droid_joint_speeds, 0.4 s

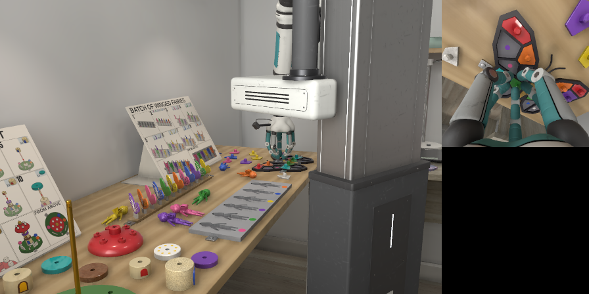R joints 30 49 112 -1 18 44, 459 -230 52, 0 -1 -100, 28 -96 1, 21, tips 0 -19 146, 18 -6 147, 11 15 146, -11 15 147, -18 -6 147. Torso joints 765. Base. Camera -652 801 407, 81 -55 -21, -57 -82 -2

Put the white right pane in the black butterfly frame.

[-0.06, -0.18, 0.58, -0.02, -0.39, 1.51, 0.86, 0.000, 0.000, 0.000, 0.000, 0.000, 0.000, 0.000, 0.000, 0.000, 0.000, 0.000, 0.000, 0.000, 0.000, 0.000, 0.000, 0.000, 0.000, 0.000]
